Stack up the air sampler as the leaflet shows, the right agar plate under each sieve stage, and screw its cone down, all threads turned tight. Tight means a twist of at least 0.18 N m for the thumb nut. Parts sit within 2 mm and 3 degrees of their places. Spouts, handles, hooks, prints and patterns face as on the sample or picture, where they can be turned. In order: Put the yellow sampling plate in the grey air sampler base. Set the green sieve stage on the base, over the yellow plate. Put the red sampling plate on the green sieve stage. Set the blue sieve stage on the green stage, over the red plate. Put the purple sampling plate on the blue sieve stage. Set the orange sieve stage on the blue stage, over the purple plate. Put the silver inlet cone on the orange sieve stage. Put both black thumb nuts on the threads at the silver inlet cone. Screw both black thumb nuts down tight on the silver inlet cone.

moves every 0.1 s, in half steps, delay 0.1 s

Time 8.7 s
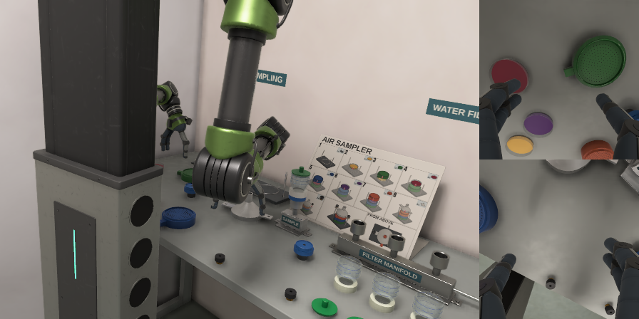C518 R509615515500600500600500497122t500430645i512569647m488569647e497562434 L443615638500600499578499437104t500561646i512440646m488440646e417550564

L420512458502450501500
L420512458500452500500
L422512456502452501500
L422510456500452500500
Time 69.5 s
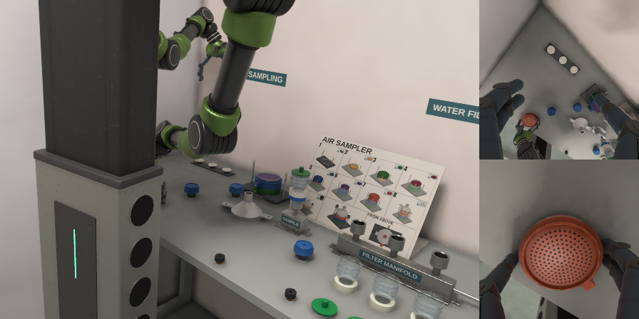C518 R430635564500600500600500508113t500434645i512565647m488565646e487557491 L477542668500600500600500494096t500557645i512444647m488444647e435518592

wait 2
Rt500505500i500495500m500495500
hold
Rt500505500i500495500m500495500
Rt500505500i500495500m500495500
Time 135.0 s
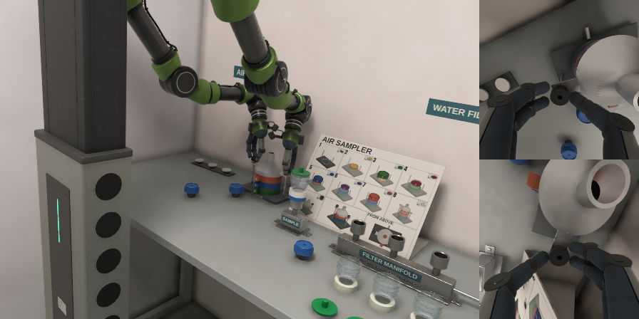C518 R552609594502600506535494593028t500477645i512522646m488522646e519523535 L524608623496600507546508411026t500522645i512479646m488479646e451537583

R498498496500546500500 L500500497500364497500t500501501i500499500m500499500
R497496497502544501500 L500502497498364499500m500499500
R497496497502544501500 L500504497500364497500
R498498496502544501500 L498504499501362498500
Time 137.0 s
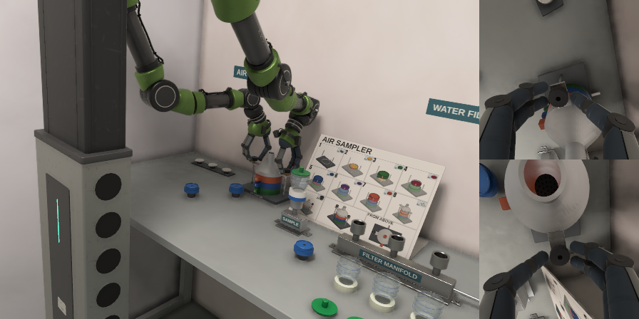C518 R552609594504600504575494566029t500477645i512523646m488522646e521525532 L524609623495600498592506538030t500524646i512477647m488478647e438547569

R495496496t500504500i500496500m500496500 L500498497t500495500i500505500m500505500
Lt500495500
Rt500504500i500496500m500496500 Lt500495500i500505500m500505500
R497498497t500504500i500496500m500496500 Lt500495500i500505500m500505500
R497498497500508500500i500496500m500496500 L498498499500508500500t500500499i500505500m500505500
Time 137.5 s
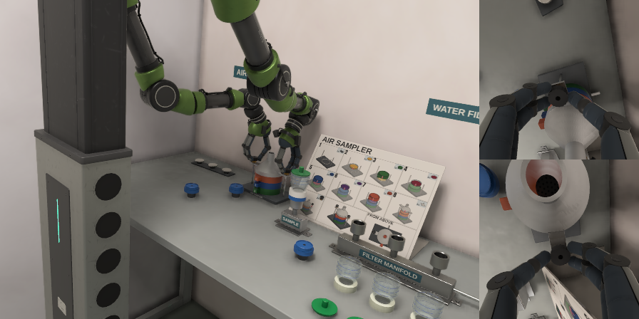C518 R552609594504600504575494566021t500480645i512519646m488519646e521525532 L524609623495600498592506538021t500520646i512482647m488482647e439547569

R498498499500542500500t500499500i500501500m500500501 L498498496502542501500t500496498i500502499m500503499
R498498499500580500500t500505498i500497499m500496499 L498500496502580501500t500490496i500506497m500507497
R498500499500612500500t500512495i500492497m500491496 L498500496500612500500t500483494i500510496m500510496
R498500499500626500500t500516493i500489496m500488495 L500498497500626500500t500482493i500511496m500510496
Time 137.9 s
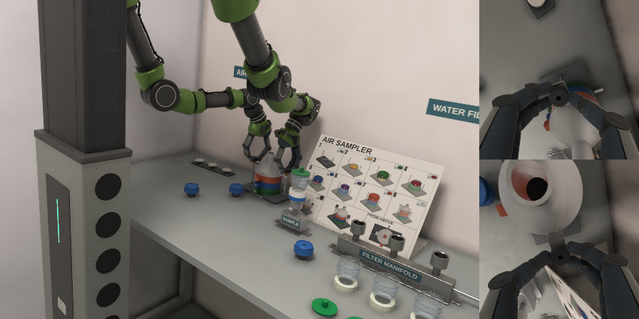C518 R552609594505600504582494557020t500481645i512518646m488518647e521526530 L524609622494600499596506527019t500520645i512483647m488484647e439547570

R497498500502630501500 L498498496498632499500
R498498499502632501500t500515494 L498498496498632499500
R500496500502632501500 L497498497497632500500t500484494m500510496
R500496500502632501500i500490497 L497498497497632500500
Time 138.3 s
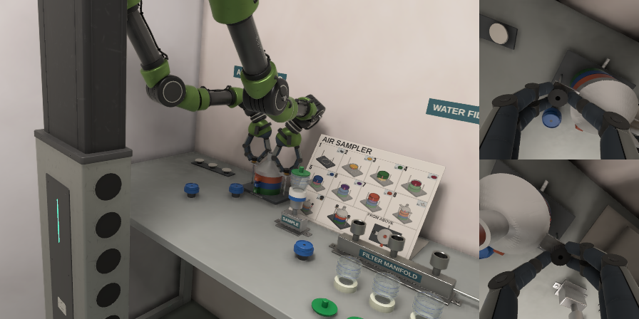C518 R552609594507600499599493492016t500483644i512516646m488516646e519535521 L524609622494600504591507460016t500518645i512484646m488485646e443544576

R500498500500632500500 L497496497499634502500
R501498498501634498500 L497496497499634502500
R501498498501634498500 L496498499499634502500
R503498497501632498500 L496498499499632502500
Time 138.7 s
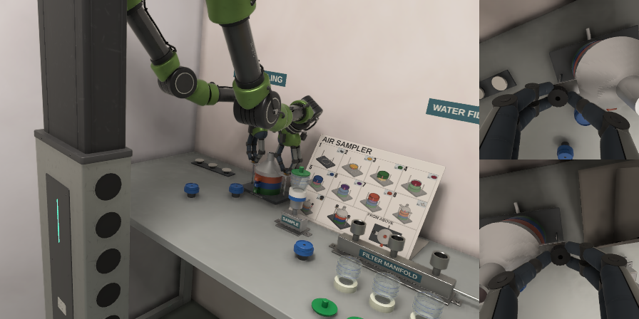C518 R552609595503600494561493421016t500483644i512516646m488516646e513542512 L524609622498600507532507405016t500518645i512484646m488485646e452537583

R501498496501632498500 L496496499499632502500
R501498496501624498500 L496496499499626502500
R500498497503590497500 L497496497499592502500
R500498497503552497500
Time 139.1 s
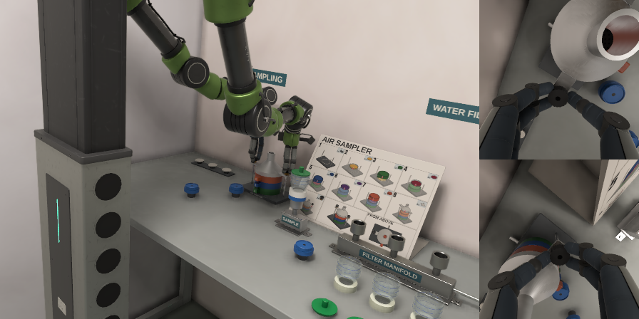C518 R552609595498600493492493401016t500482644i512516646m488515646e507546507 L524609622503600506460507409016t500518645i512484646m488485646e461528586

hold
hold
L498496499502502501500
hold
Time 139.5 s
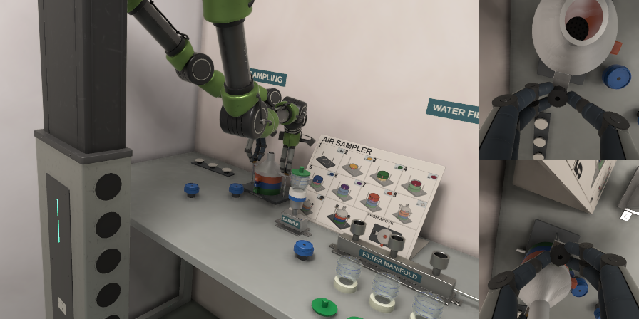C518 R552609595498600495470494405016t500482644i512516646m488515646e505547505 L524609622504600505441506420016t500517645i512484646m488484646e463526587

hold
hold
R500498497500498500500t500508498i500495499m500496499 Lt500492497i500506498m500506498
R498496496500494500500t500501500i500499500m500499500 L498496499500494500500t500500499i500501500m500501500
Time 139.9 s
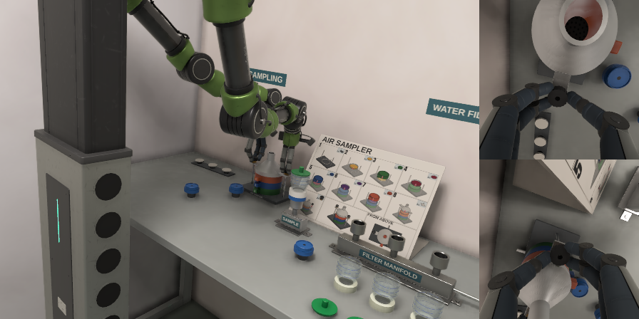C518 R552609595498600494470494405016t500482644i512516646m488515646e505547505 L524609622503600505441506420016t500517645i512484646m488484646e464526587

R498496496500480500500t500498500i500501500m500501500 L498496499500480500500t500501500i500499500m500498500
R498494496500458500500t500498500i500503500m500503500 L498496499500458500500t500502500i500497500m500497500
R498494496500422500500t500497500i500504500m500504500 L497494497501424498500t500503500i500496500m500496500
R497494497500392500500 L498492499501392498500t500503500i500496500m500496500
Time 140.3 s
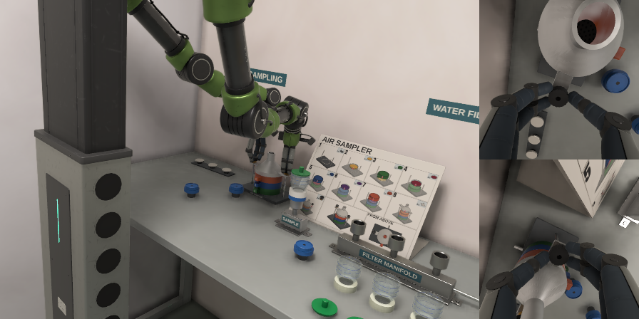C518 R552609594499600494484494402021t500479645i512518646m488517646e506547505 L524609622503600505452506413021t500520645i512482646m488482646e463526587

R496494499500370500500t500499499 L497492497500370500500i500497500
R494492500502360501500 L497494497500360500500i500497500m500497500
R497492500502356501500 L497494497498356499500
R497494500502356501500i500501500m500501500 L500496497498356499500t500501500
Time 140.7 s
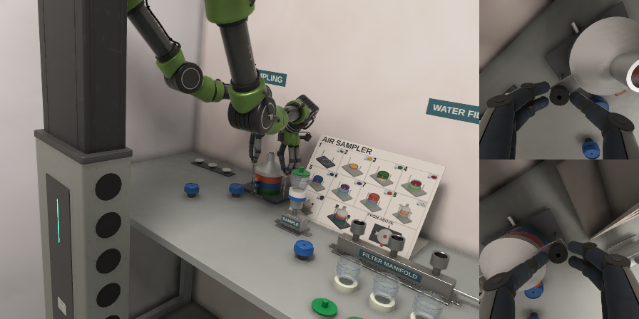C518 R552608594503600494551493415026t500477644i512520646m488520646e511544509 L524608622498600507520507402027t500523645i512478646m488478646e455534584

R498498499502356501500m500502500 L500498497498356499500
R498500499502356501500t500499501i500502500 L500500497498356499500
R497502497500356503500m500502500 L498502499500356497500
R497502497500356503500 L498502499501356498500
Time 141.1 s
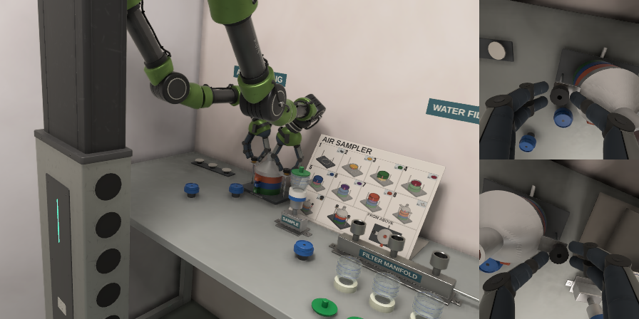C518 R552608594507600498595493469027t500477644i512521646m488521646e517537518 L524608623494600504579507439029t500524645i512477646m488477646e445542578

R495500496499356502500i500501500 L498502499501358498500
R497500495499364502500 L501502498503364497500
R497498495499402502500m500501500 L503500497503402497500
R495498496 L503500497
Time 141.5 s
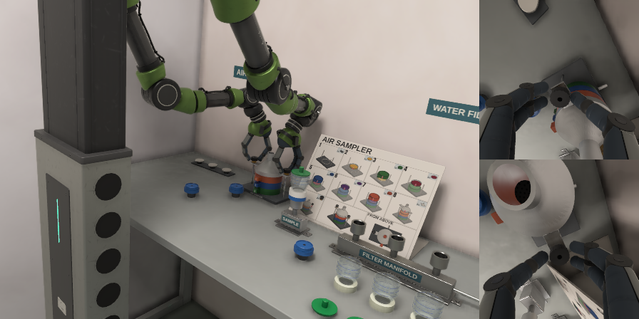C518 R552609594506600503588493546029t500476645i512523646m488522646e521527529 L524609623492600499599508514029t500524645i512477646m488477646e439547571

hold
R497498497500494500500 L500500497501494498500
hold
hold
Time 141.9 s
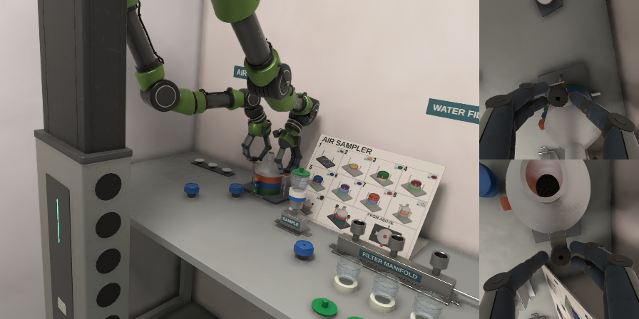C518 R552609594504600504575494566030t500476645i512523646m488523646e521525532 L524609623494600498593506537029t500524645i512477646m488477646e439547569

hold
Rt500504500i500495500m500496500 Lt500496500i500505500m500505500
L498498499499500502500
Rt500504500m500496500 Lt500496500
Rt500504500i500495500m500496500 Lt500496500i500505500m500505500
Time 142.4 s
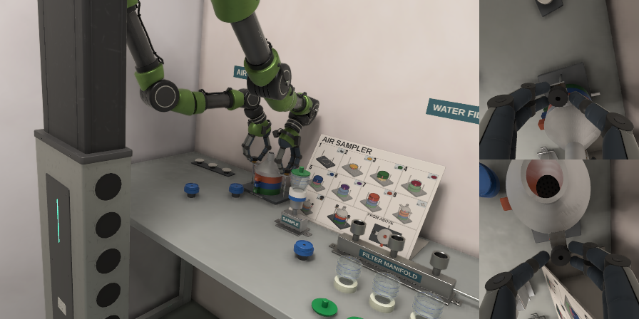C518 R552609594504600504575494566024t500479645i512520647m488521646e521524532 L524609623494600498592506538024t500521645i512480647m488480647e439547569

Rt500504500i500495500m500496500 Lt500496500i500505500m500505500
R498498496501508498500t500499500i500495500m500495500 L498498496500508500500t500501500i500505500m500501500
R498498499501542498500t500503499i500498499m500498499 L498498496500542500500t500497499i500502499m500503499
R498498499500580500500t500509496i500494497m500494497 L498500496500580500500t500491496i500506497m500507497
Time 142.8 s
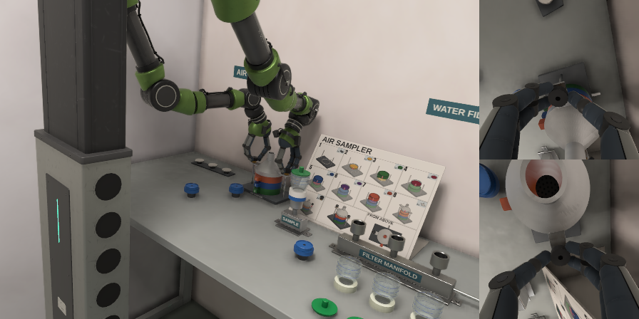C518 R552609594505600504575494565019t500481646i512517647m488518647e521525532 L524609623494600498593507537019t500520646i512484647m488483647e439547569

R498498499500612500500t500516494i500490496m500490496 L498498496498612499500t500487496i500507497m500509497
R498498499502626501500t500516494i500489496m500489496 L500498497498626499500t500487495i500507497
R498496499502630501500 L498498496498632499500t500486495i500508497m500508497
R498496499502632501500 L498498496498632499500t500485494i500510496m500509496
